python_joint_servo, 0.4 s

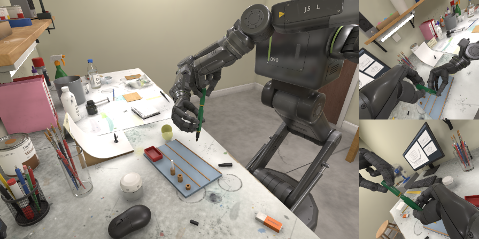R joints 51 42 -63 100 109 -14 30, 510 -5 163, -13 97 -22, 99 15 4, 11, tips 15 32 124, 21 57 126, 4 58 124, -12 57 122, -28 54 109. L joints 125 32 -113 105 89 -41 46, 506 17 269, 1 -15 -99, -82 57 -10, 6, tips 16 -35 125, 24 -56 125, 7 -56 126, -10 -43 56, -22 -42 51. Torso joints 248. Base. Camera 898 478 511, -48 -73 -48, -82 57 -4
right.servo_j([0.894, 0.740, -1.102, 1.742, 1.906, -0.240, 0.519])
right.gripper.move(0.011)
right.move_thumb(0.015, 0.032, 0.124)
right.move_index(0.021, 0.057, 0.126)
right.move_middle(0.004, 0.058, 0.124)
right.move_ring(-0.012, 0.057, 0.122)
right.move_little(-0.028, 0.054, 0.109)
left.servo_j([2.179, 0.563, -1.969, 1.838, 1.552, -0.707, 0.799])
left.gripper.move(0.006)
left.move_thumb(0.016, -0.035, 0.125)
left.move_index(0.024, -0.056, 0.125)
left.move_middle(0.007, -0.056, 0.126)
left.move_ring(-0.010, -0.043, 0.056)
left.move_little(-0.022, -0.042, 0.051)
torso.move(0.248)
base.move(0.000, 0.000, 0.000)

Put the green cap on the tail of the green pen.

right.gripper.move(0.000)
right.move_thumb(0.016, 0.053, 0.117)
right.move_index(0.020, 0.045, 0.121)
right.move_middle(0.005, 0.051, 0.121)
right.move_ring(-0.013, 0.056, 0.121)
left.servo_j([2.171, 0.559, -1.974, 1.842, 1.533, -0.700, 0.815])
left.gripper.move(0.000)
left.move_thumb(0.016, -0.046, 0.121)
left.move_index(0.023, -0.052, 0.124)
left.move_middle(0.006, -0.051, 0.124)
left.move_little(-0.022, -0.042, 0.052)
